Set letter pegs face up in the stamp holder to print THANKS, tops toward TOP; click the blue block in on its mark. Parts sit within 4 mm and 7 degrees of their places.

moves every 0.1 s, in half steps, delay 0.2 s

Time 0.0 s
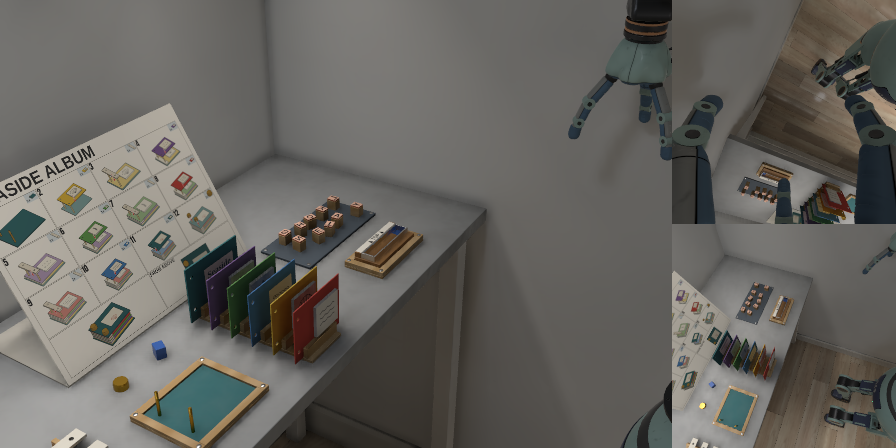C530 R607629541500600500442500419142t500418647i571541647m429541647e595539459

hold
R485508496500506500500
R462518490500518500500
R436530483500528500500
R415540477500538500500
R407544476500542500500
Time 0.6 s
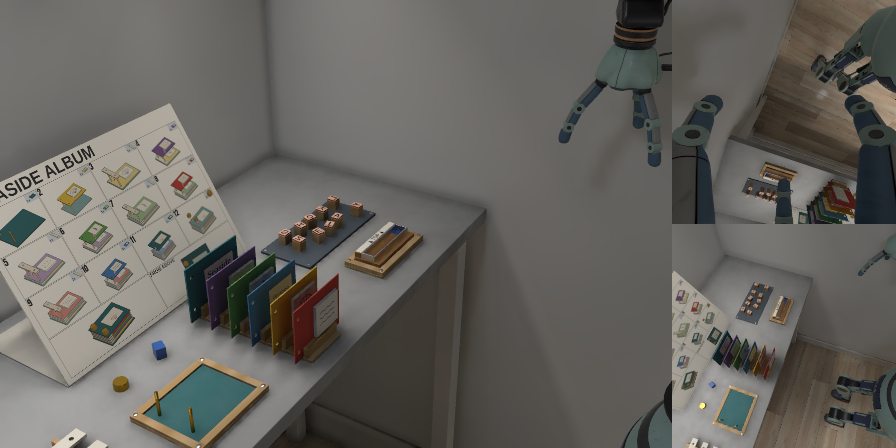C530 R599633540500600500432500426142t500418647i571541647m429541647e594539458

R404546475500544500500
R406544474501542502500
R406544474501542502500
R407544476499542503500
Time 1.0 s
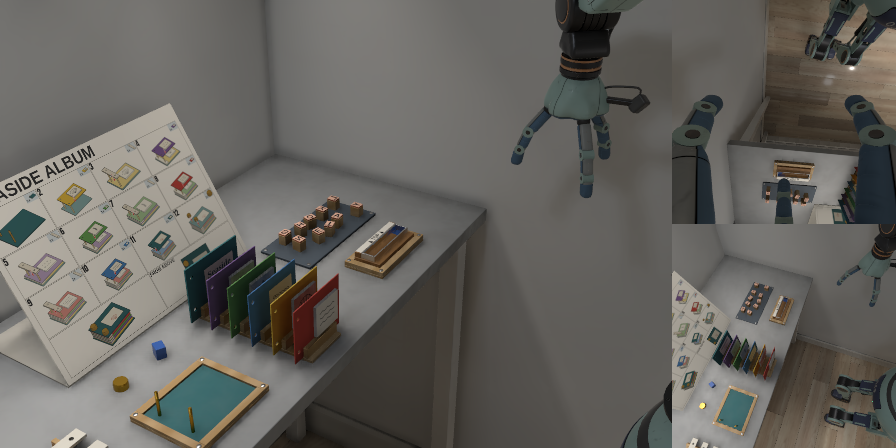C530 R578642534501600500413501451142t500418647i571541647m429541647e590540458

R404546475498544501500
R404546475500544500500
R405546477501542502500
R418540478499538503500
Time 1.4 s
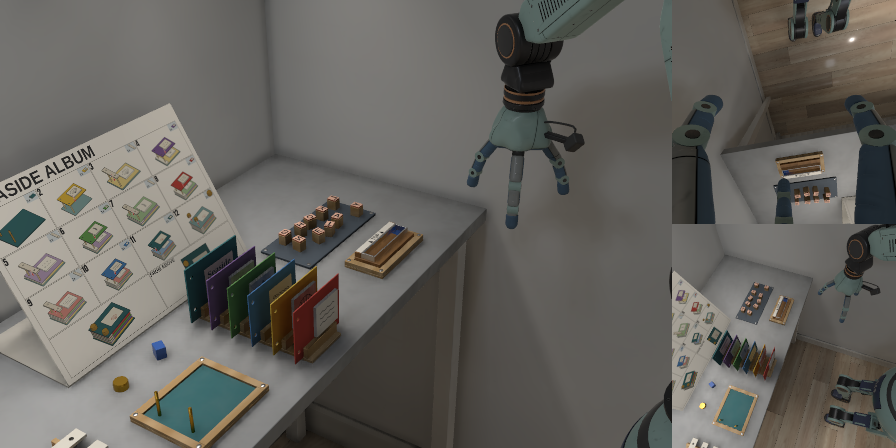C530 R554654529501600500401501486142t500418647i571541647m429541647e584542462

R437530485499530503500
R463518491501518502500
R485506496
R497500499
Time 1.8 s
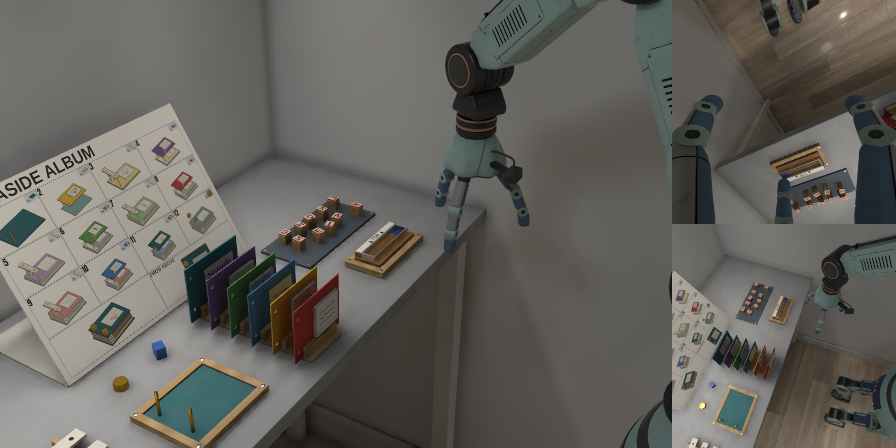C530 R542659526501600500400501504142t500418647i571541647m429541647e579545465

hold
hold
hold
B501500500
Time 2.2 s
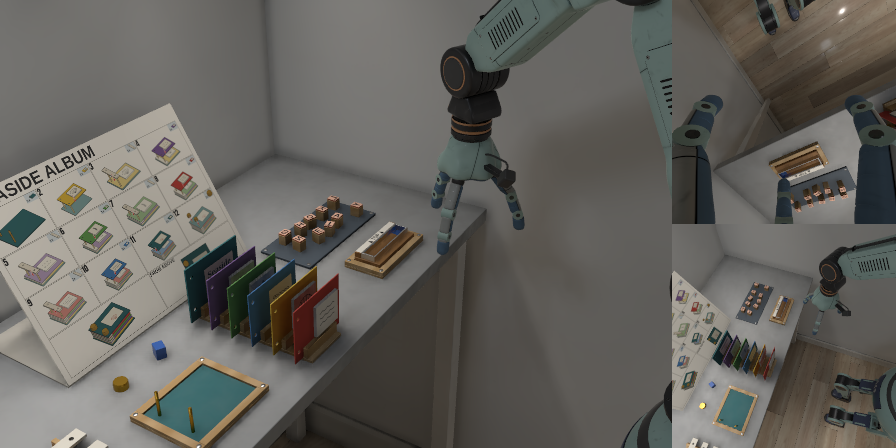C530 R542659526500600500400500504142t500418647i571541647m429541647e579545465

B508499500
B520497500
B534495499
B545494499
B554493499
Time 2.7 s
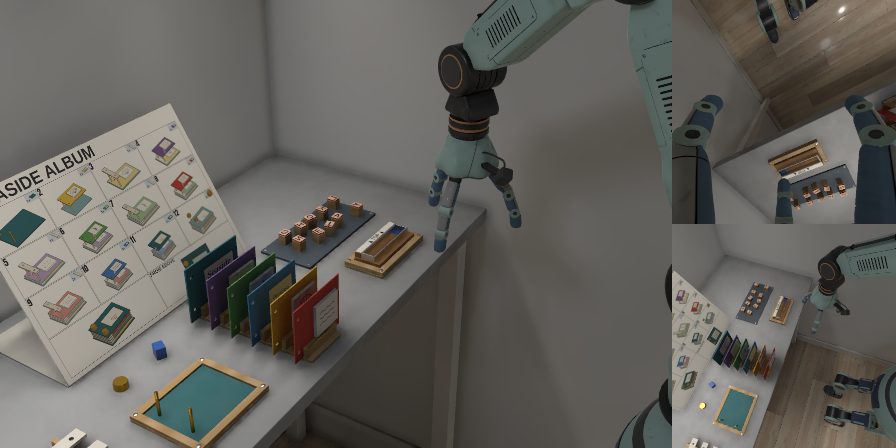C530 R539659529500600501400500504142t500418647i571541647m429541647e573545471

B559492499
B561492499
B559492500
B555492500
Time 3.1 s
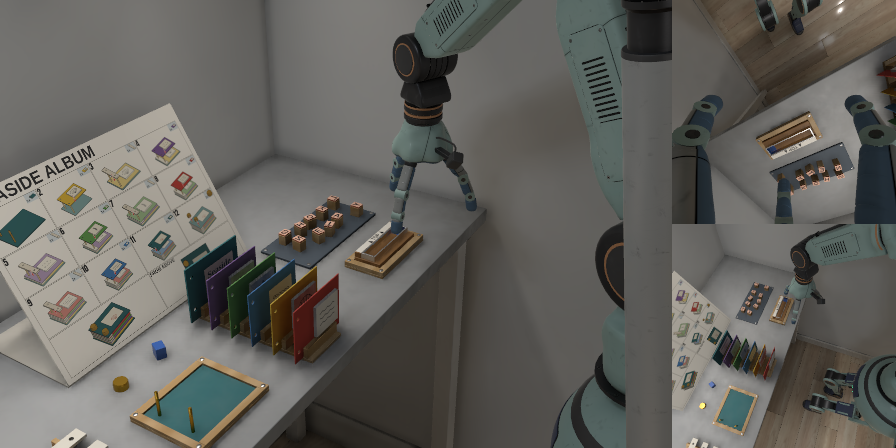C530 R521659547500600500400500505142t500418647i571541647m429541647e555545488

B547493499
B537495499
B526497500
B512498500
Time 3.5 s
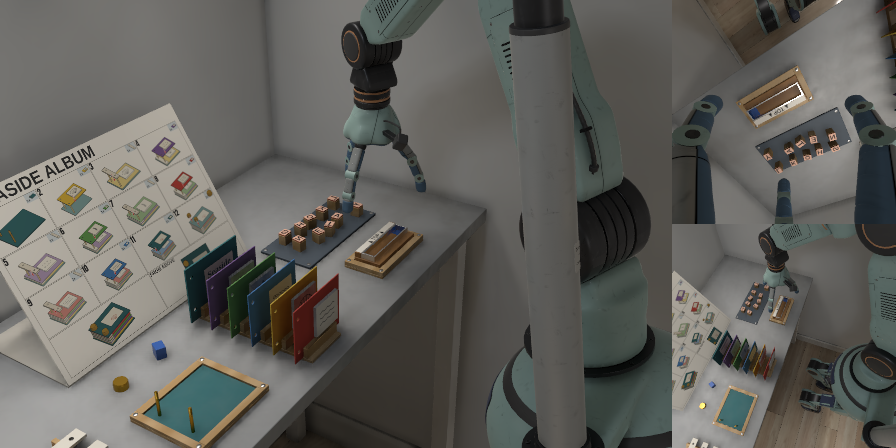C530 R503659564500600500400500505142t500418647i571541647m429541647e539545503

hold
hold
hold
hold
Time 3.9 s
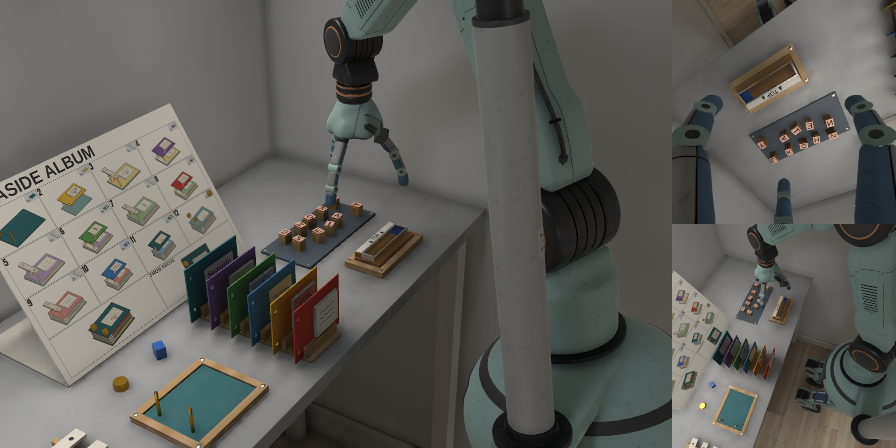C530 R501659566500600500400500505142t500418647i571541647m429541647e537545505

hold
hold
Rt500502500i497498500m503498500
Rt500507501i491495502m509495502
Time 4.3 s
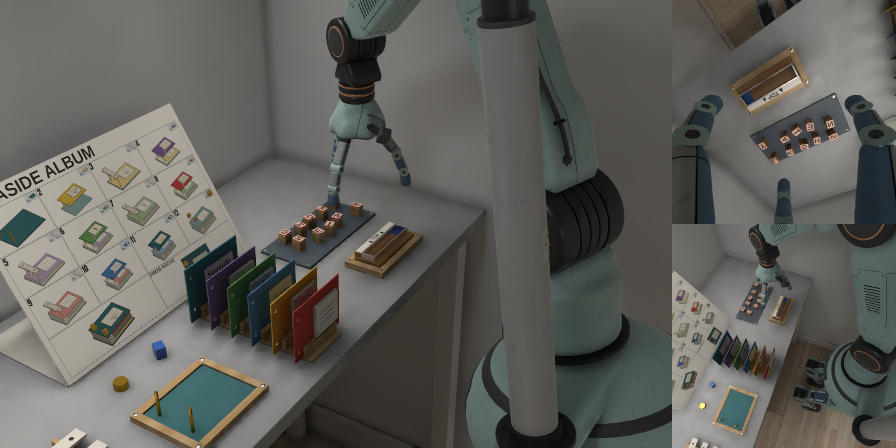C530 R501659566500600500400500505142t500418647i571541647m429541647e537545505

Rt500524506i474485506m526485506
Rt500525505i472484505m528484505
Rt500522503i472484502m528484502
Rt500513500i472484498m528484498
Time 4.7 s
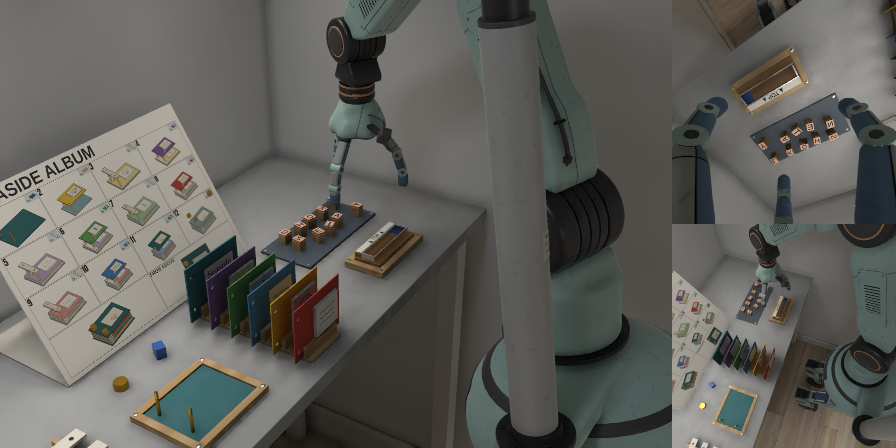C530 R501659566500600500400500505114t500433650i556532651m444532651e537545505

Rt500511498i475486496m525486496
Rt500511497i478487496m522487496
Rt500513495i484491496m516491496
hold
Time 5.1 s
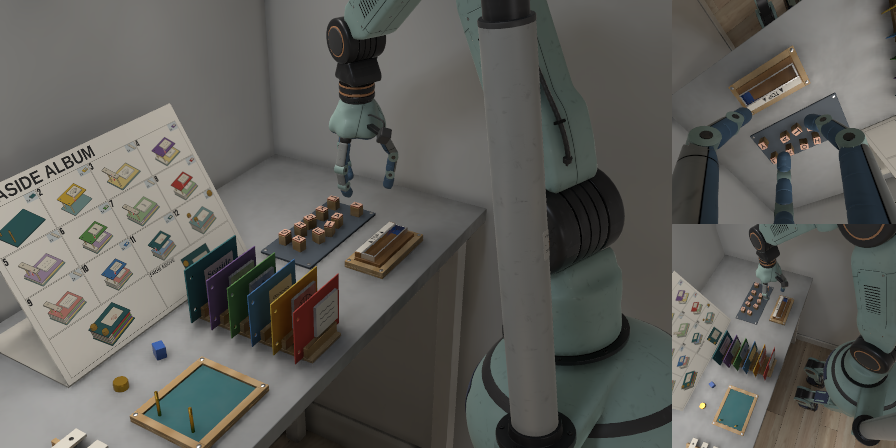C530 R501659566500600500400500505051t500453651i523513650m477513650e537545505

hold
R480512499500484500500
R457526500500464500500i499499500m501499500
R438540501500448500500
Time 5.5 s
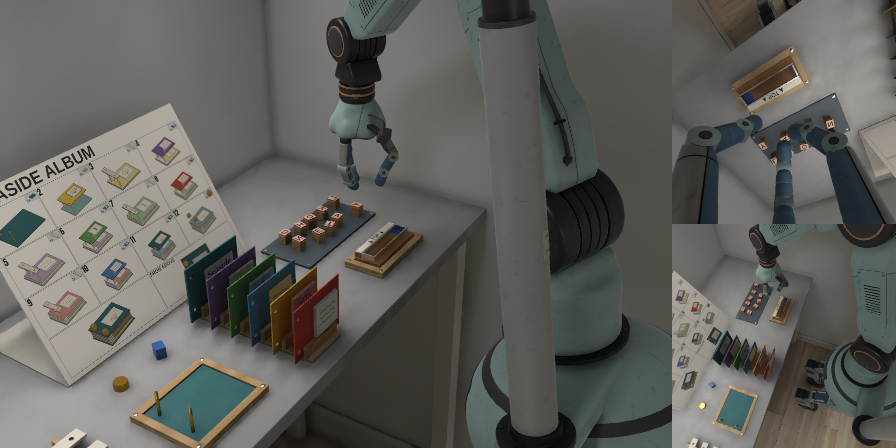C530 R501659566500600500400500503025t500464647i511506647m489506647e536546506

R426548502500438500500
R422550502498434501500
R421552501498432501500
R421552501501432502500
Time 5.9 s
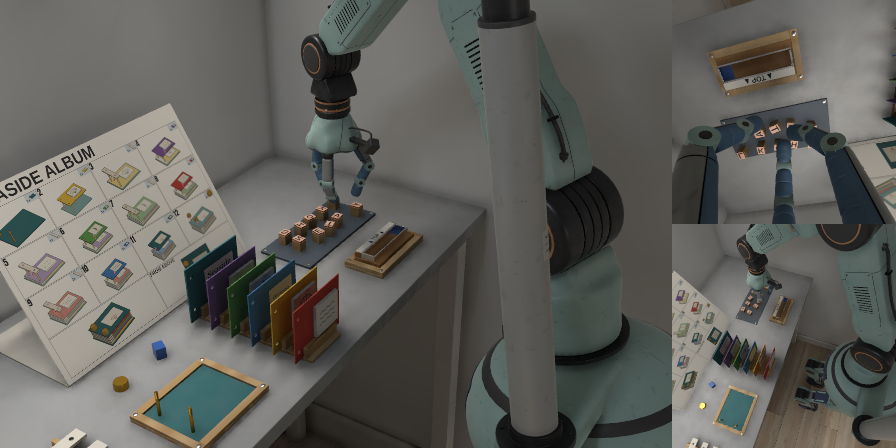C530 R487668566501600500407501463024t500464646i510506647m490506647e527553513

R423548501501434502500
R437538499500446500500
R454528500498462501500
R478514500499482503500
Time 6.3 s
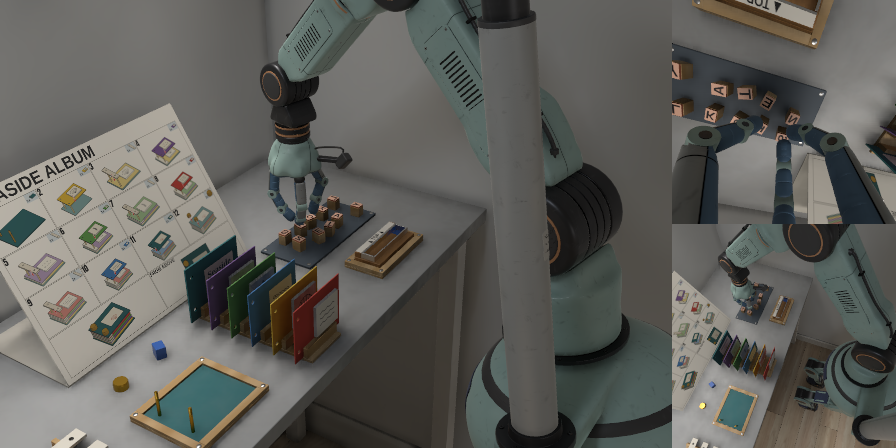C530 R470679567501600500436500423024t500464646i510506647m490506647e516563518

R496504501501494502500
R500500500
hold
Rt500502500
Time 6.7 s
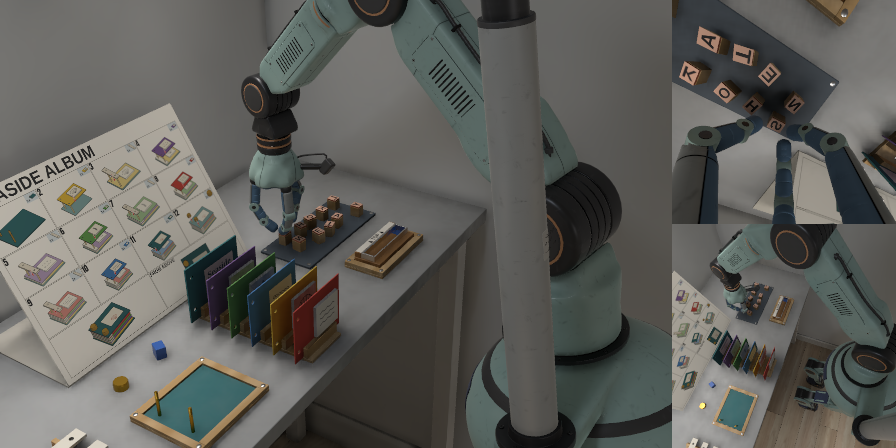C530 R466682567500600500446500416024t500464646i510506647m490506647e514564519

hold
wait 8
R499506498500502500500
R499512498
R499516498500502500500
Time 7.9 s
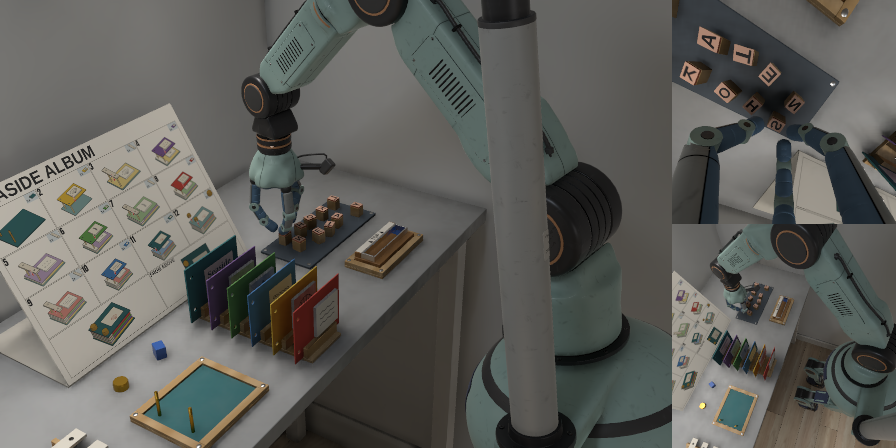C530 R466682567500600500446500416022t500466646i510506647m490506647e514565519

R500516500
R500516500
R500514500
hold
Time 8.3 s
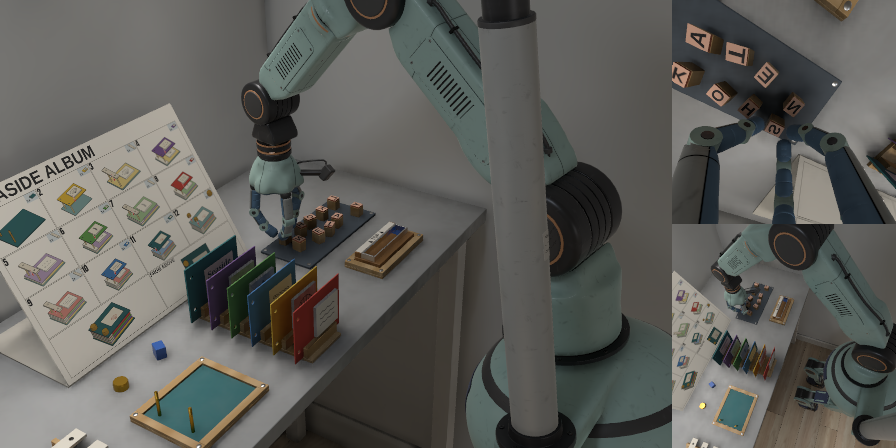C530 R465685567500600500445500417022t500466646i510506647m490506647e513566520

R500504500
hold
hold
Rt500503500i498499500m502499500
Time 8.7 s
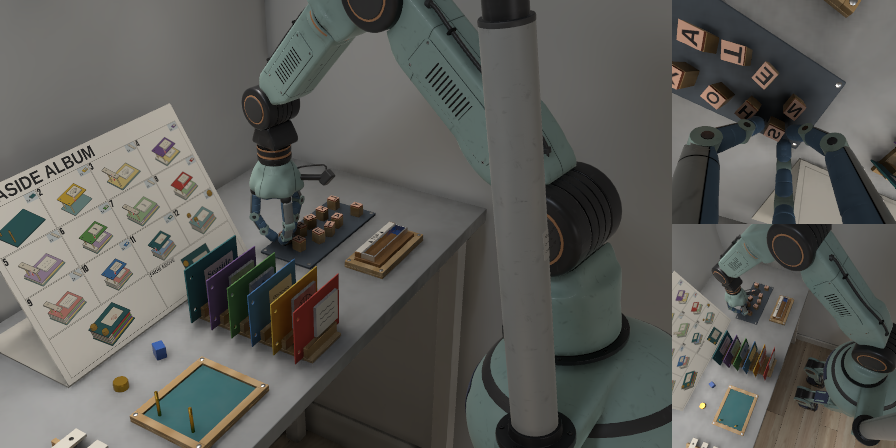C530 R465687567500600500445500417022t500466646i510506647m490506647e512567521

hold
Rt500504500i498499500m502499500
Rt500503500i498499500m502499500
Ri498499500m502499500
Rt500503501
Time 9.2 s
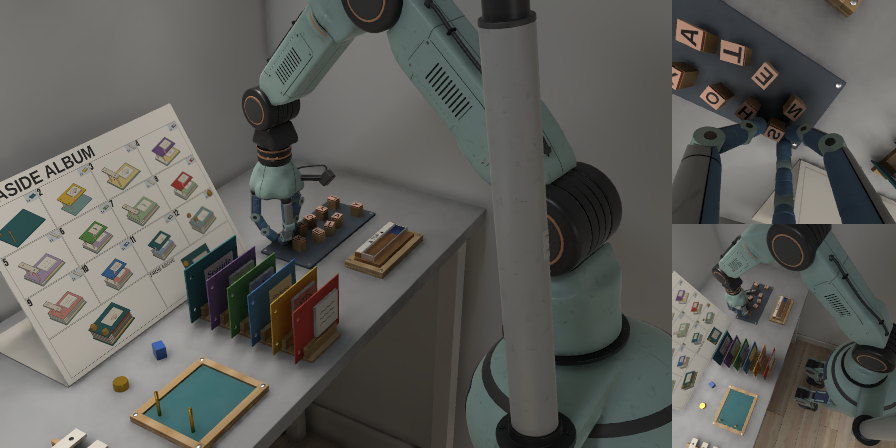C530 R465687567500600500445500417017t500470646i509505647m491505647e512567521

Rt500504500m502499499
Rt500505500i498498499m503498499
Rt500505498i497498498m503497498
Rt500503499i497497498m503496498
Rt500501499
Rt500500499i497496498m502495498
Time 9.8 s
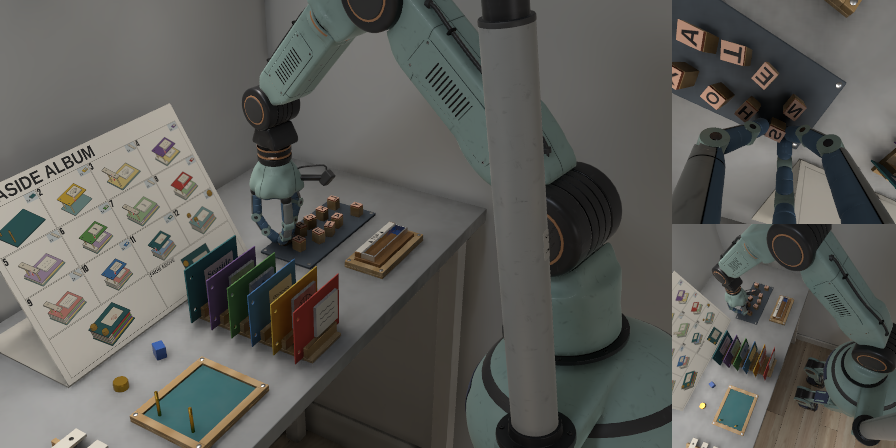C530 R465687567500600500445500417014t500472647i507505647m493505647e512567521

R500498500t500500499
R500486500
R500470500
R502460499
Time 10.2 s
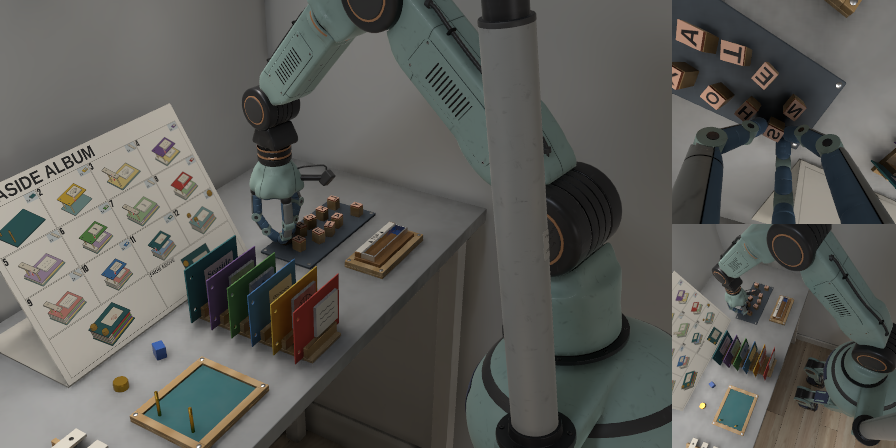C530 R465687567500600500445500417015t500469647i507503646m493502647e513566520

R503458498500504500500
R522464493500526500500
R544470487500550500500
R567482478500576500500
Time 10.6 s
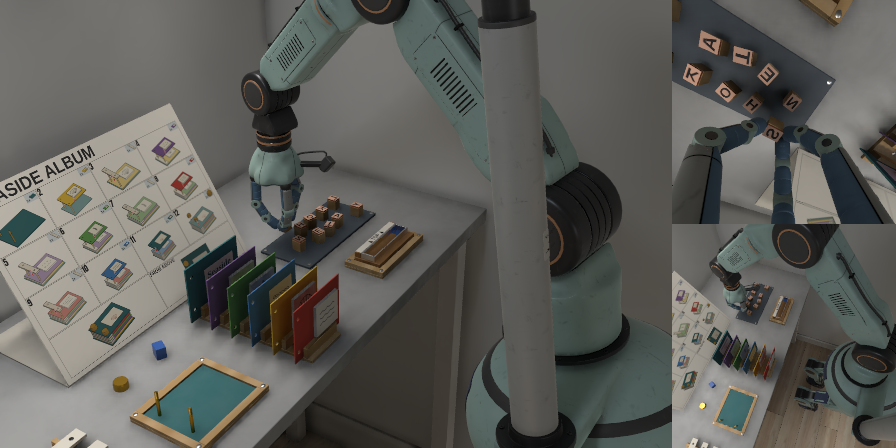C530 R466678566500600500442500419015t500469647i507502646m492502647e516561517

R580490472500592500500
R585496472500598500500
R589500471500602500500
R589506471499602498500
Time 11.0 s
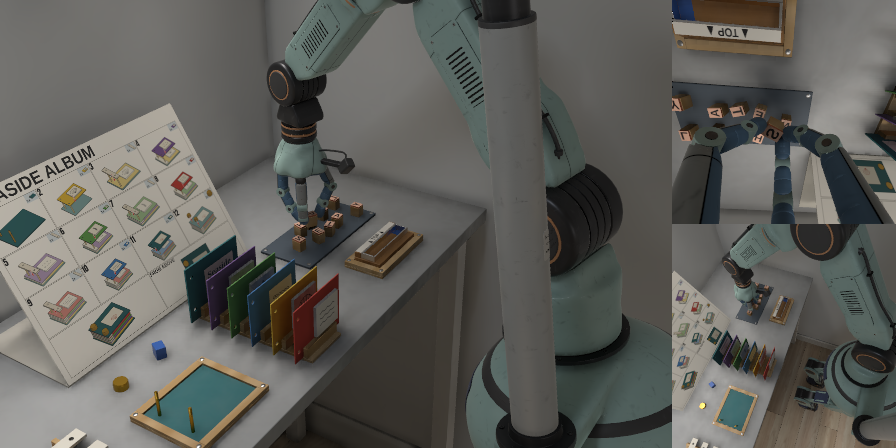C530 R481675561499600500406500465015t500469647i507502646m492502647e525553512

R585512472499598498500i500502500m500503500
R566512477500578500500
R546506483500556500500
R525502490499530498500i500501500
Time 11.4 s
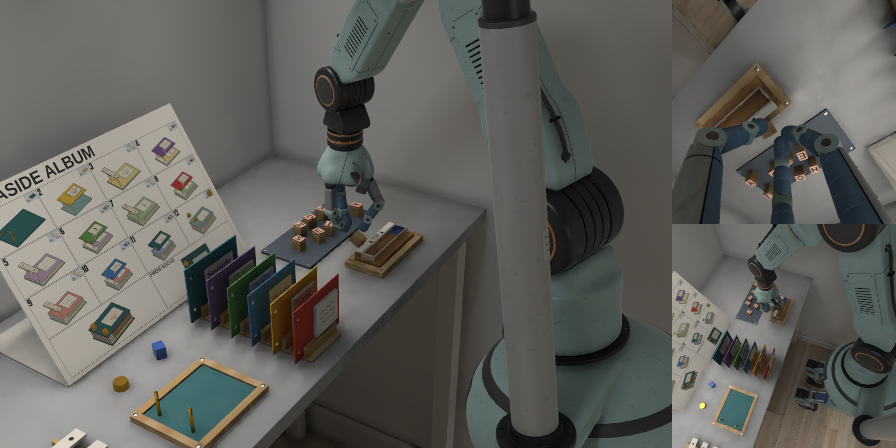C530 R500676555499600500407499537013t500471646i507502646m492502646e533547507

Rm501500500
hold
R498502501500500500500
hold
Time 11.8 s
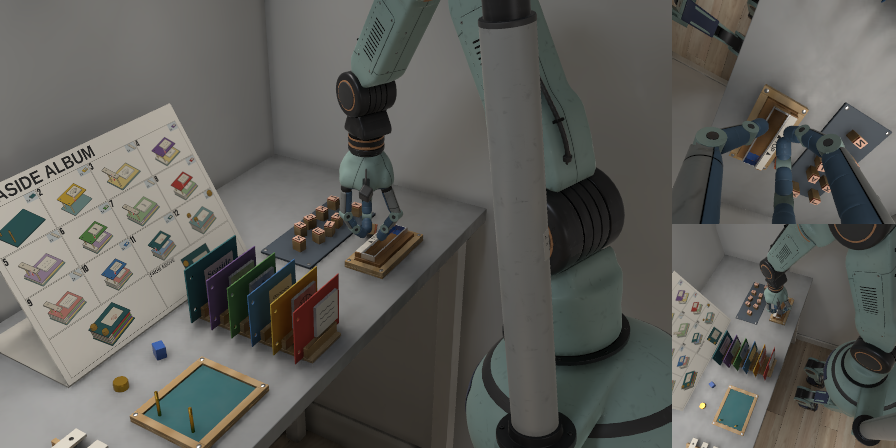C530 R504677553500600500416500554014t500471646i507504646m492504647e534547507

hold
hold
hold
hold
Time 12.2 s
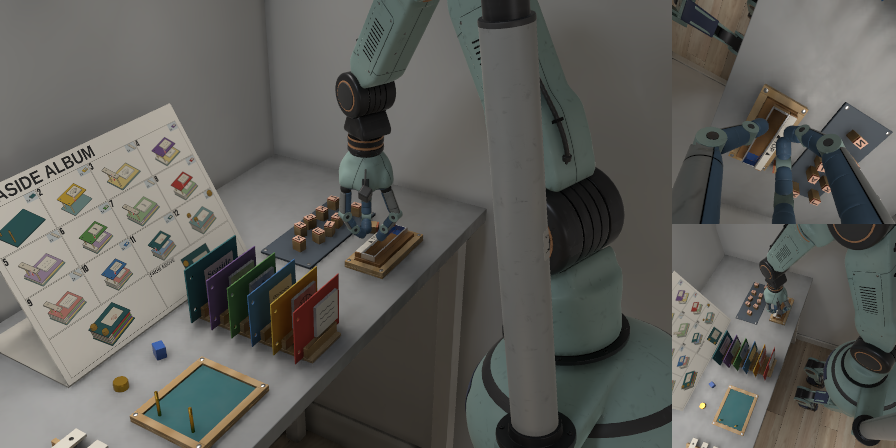C530 R504677553500600500416500554014t500471646i507504646m492504647e534547507

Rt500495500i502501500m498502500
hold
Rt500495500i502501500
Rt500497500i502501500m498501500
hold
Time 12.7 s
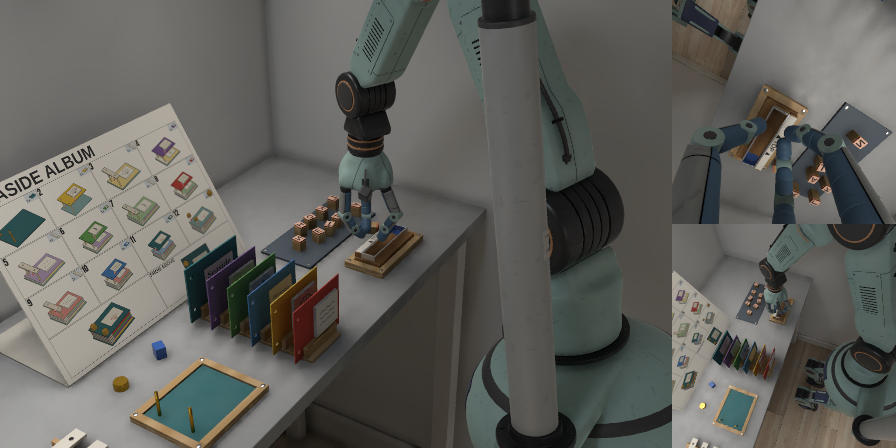C530 R504677553500600500416500554020t500466646i509505646m491505647e534547507

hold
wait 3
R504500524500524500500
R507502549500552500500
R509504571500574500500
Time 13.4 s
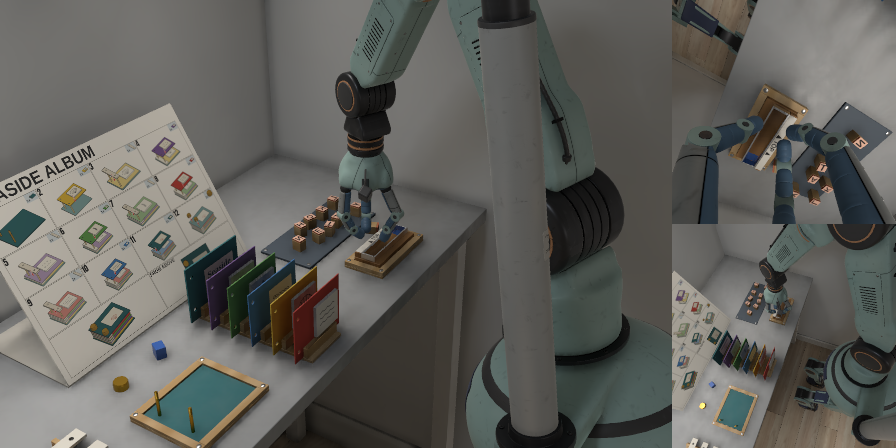C530 R504677554500600500417500556023t500465646i510505646m490506647e534547508

R512506586499590498500
R513510590501596497500
R512516589502594499500
R511524573503578501500
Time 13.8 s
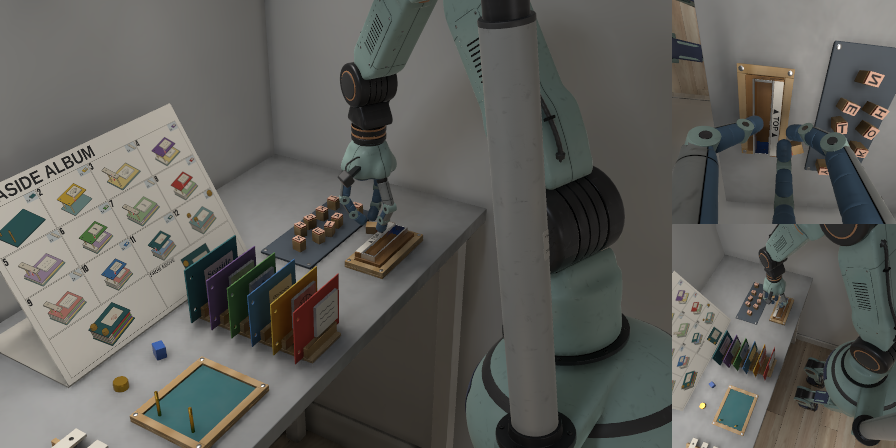C530 R507678570500600499462501592023t500465646i510505646m490506647e533553518

R507528553503556501500
R504518527500528500500
R501506509500510500500
hold
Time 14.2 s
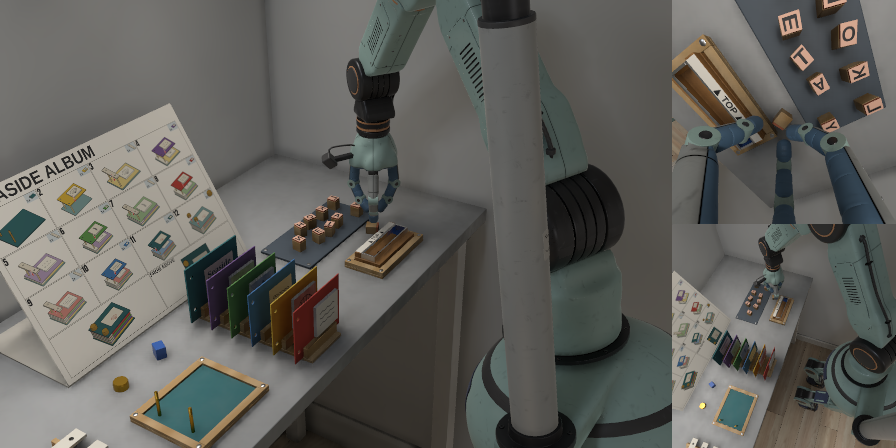C530 R509683584500600499513501599023t500465646i510505646m490506647e532559527

hold
hold
hold
R503504498503500515500
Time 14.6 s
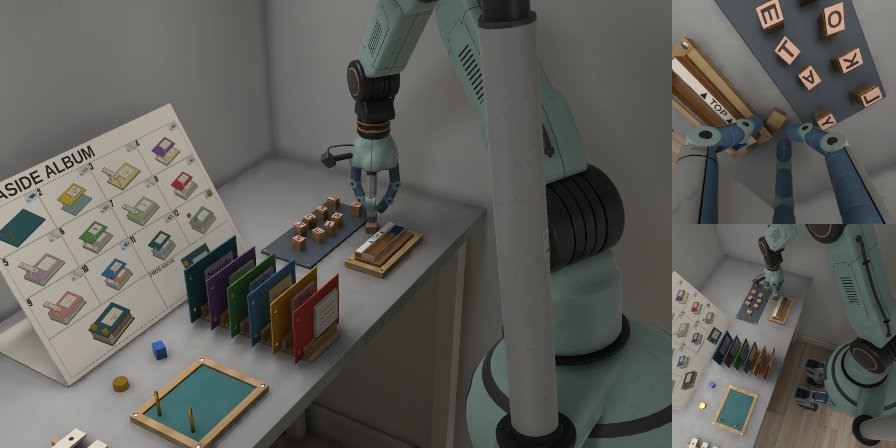C530 R509683584500600499514501599023t500465646i510505646m490506647e532559527

R505508497504502531500
R509508499505504535500
R508508502506504534500
R507510500506504534500
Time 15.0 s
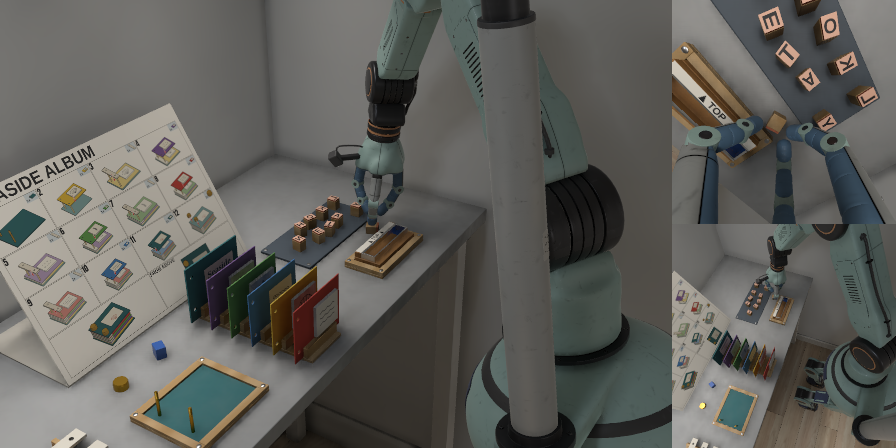C530 R509685584483598502515500599023t500465646i510505646m490506647e536557527

R507510500505502533500
R506512501504502524500
R503516501
R500518500501500504500
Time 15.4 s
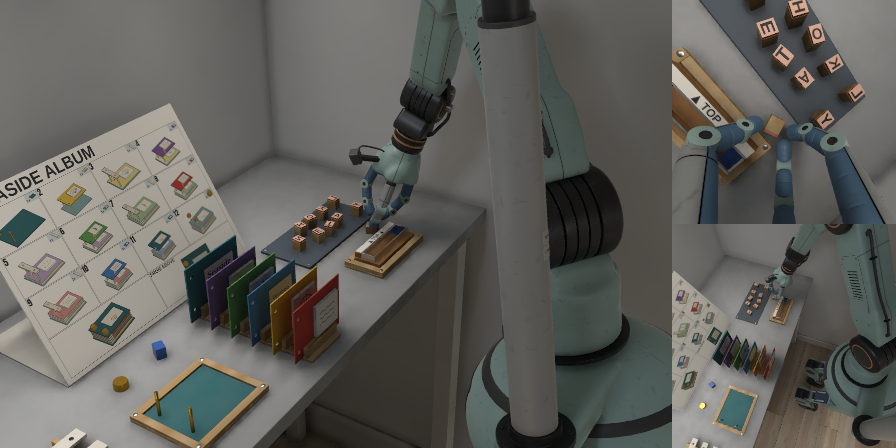C530 R510687584461592507518500598023t500465646i510506646m490506647e541558530

R499516498
R499512498
R500508500
R500506500t500499501
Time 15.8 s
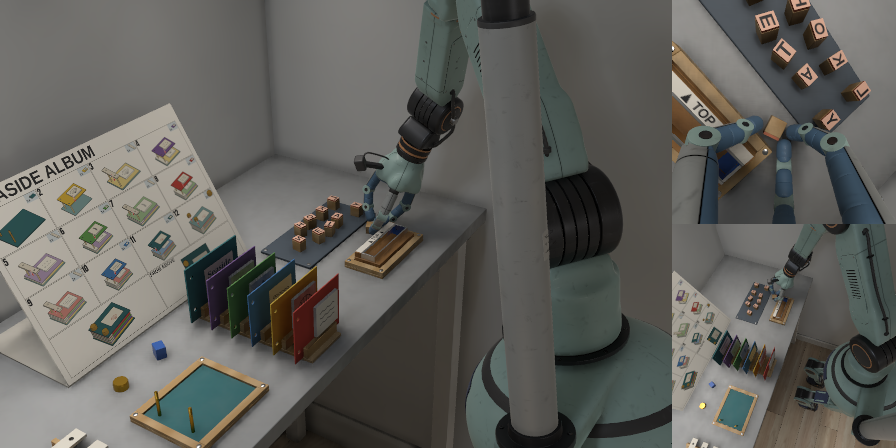C530 R510690584460591508518500598023t500465646i510506646m490506647e541560532

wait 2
Rt500498501m500500501
Rt500498500
R498502501t500497500
Rt500497499
R497502499m498501501
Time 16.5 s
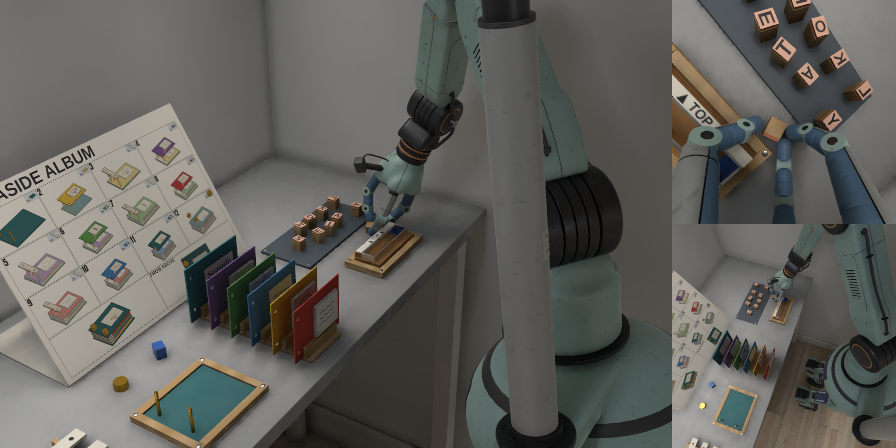C530 R510690584460591507518500598022t500464647i510506646m491505646e541560532

Rt500499499m497502501
Rt500501500
R500502500t500503500m497502501
Rt500502501i498499500m502499500
Rt500501502
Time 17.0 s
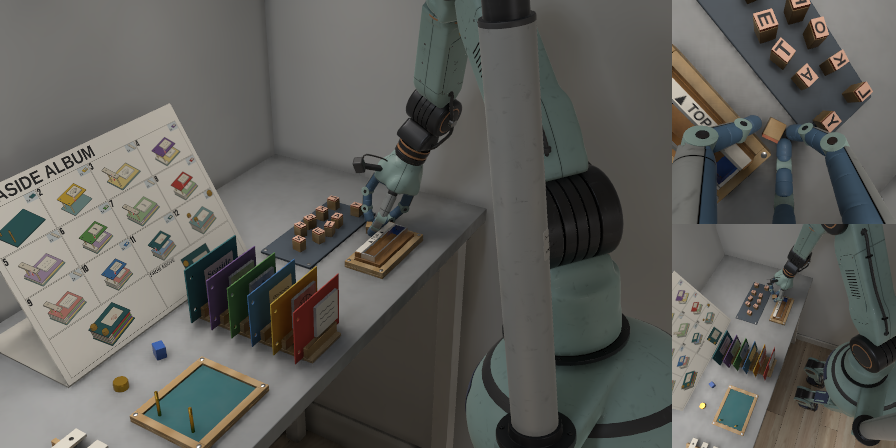C530 R510691584460591507518500598023t500464646i510506646m491506646e540560532

Rt500502501i498499500m502498500
Rt500503501i498499500
Rt500505500m502498500
Rt500505500
Rt500504499
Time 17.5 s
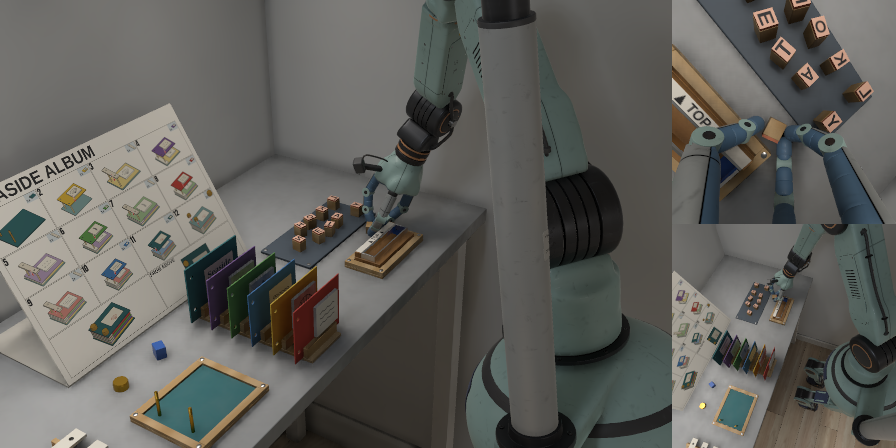C530 R510691584460591507518500598016t500468647i508504647m493504646e540560533

Rt500504499
Rt500505498m500499500
Rm499500500
Rt500505498m498500500
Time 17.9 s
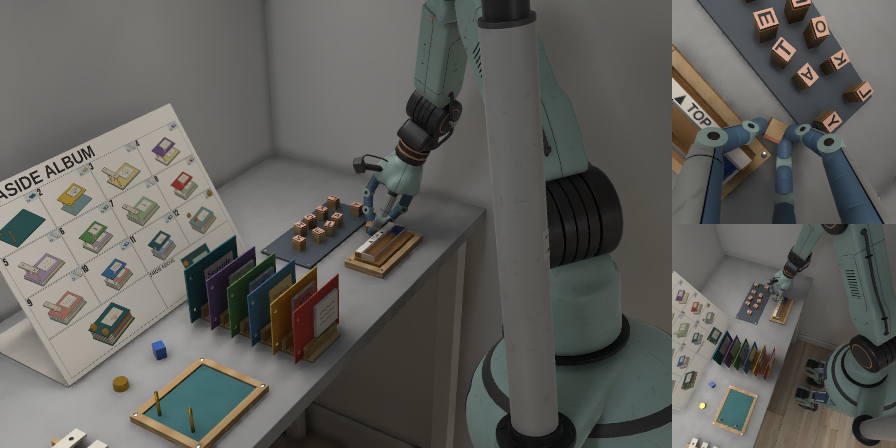C530 R510691584460591507518500598015t500470647i508504647m494504646e540560532

Rt500505498i497499499
Rt500505498i497498499m498499500
Rt500505499m498498501
R500496500
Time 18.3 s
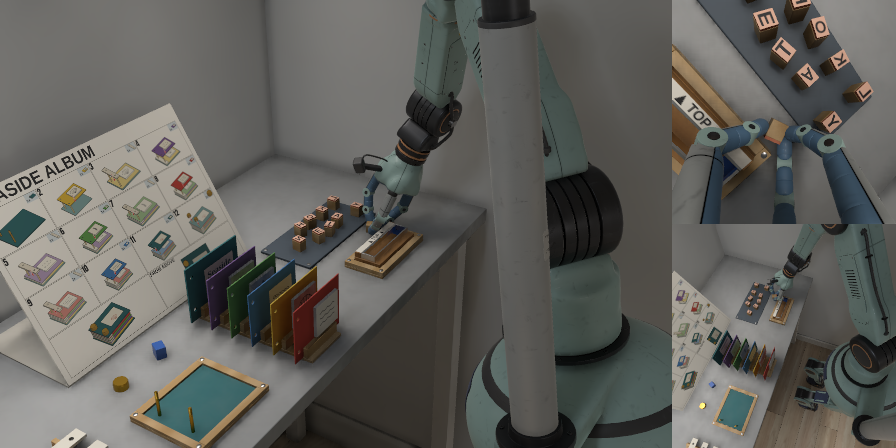C530 R510691584460591507518500598014t500472646i507505647m493505646e540560532

R500490500
R500482500
R500474500501500497500t500498500i501497499
R498470501500498493500i501496499
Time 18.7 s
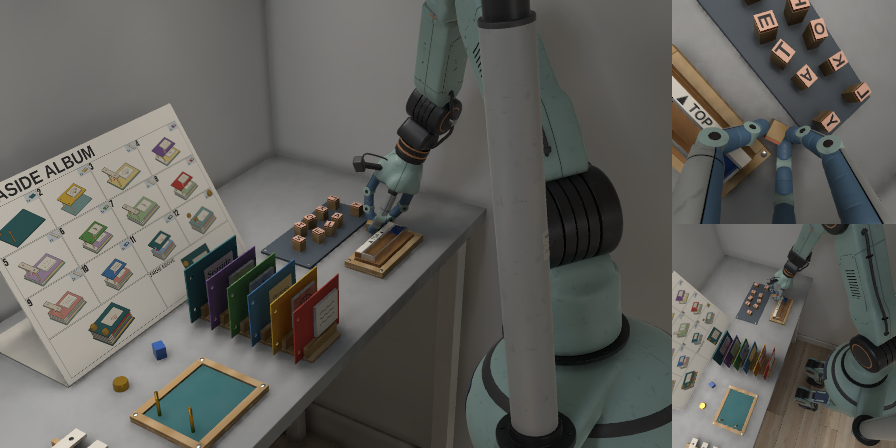C530 R510688584460591507518500598015t500473646i506506647m491505648e541559531

R499468503499496488500
R506468505496492476500t500501499i500497499
R516472506495490465500t500504499m499499500
R526480509496486455500t500506499
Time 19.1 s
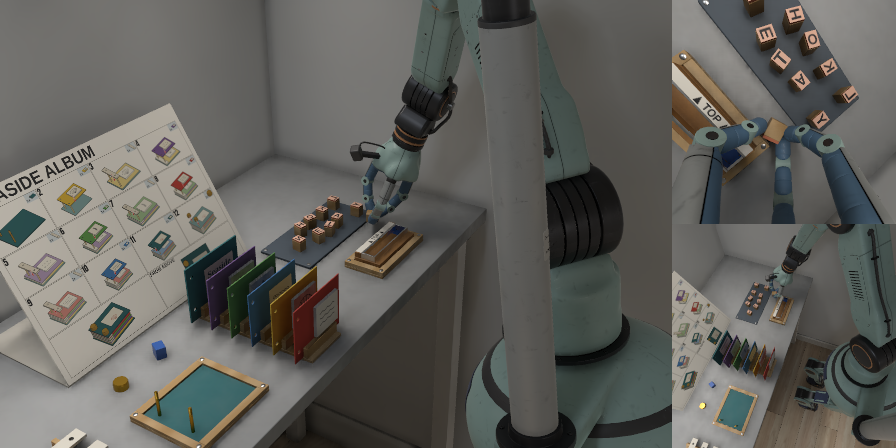C530 R510683585466594506515499599016t500469647i508503646m491504648e540556526

R533488514497484449500
R537496516499484445500
R539502515502484443500t500502500i499501501
R538508513502484443500i498500500
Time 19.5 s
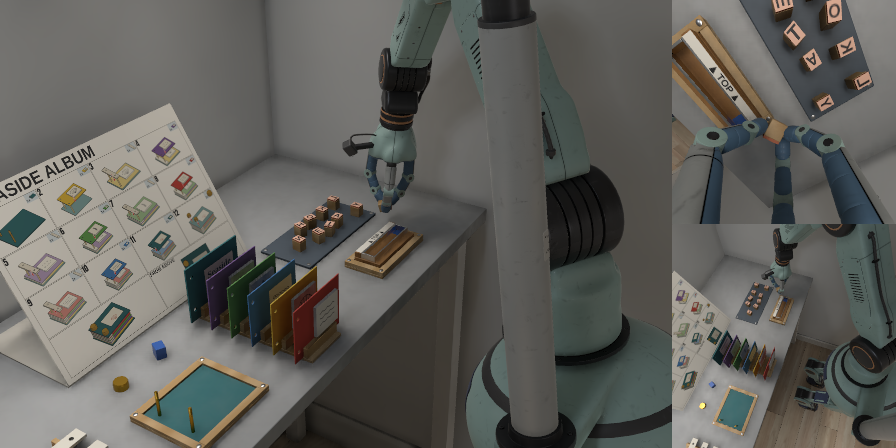C530 R518679587505600501503499600016t500471647i507504646m491504648e535557526

R536512510502484443500t500503499m499498500
R531518510505484446500i498498499
R527522508507486449500i499497499
R521522505507486454500i500496499
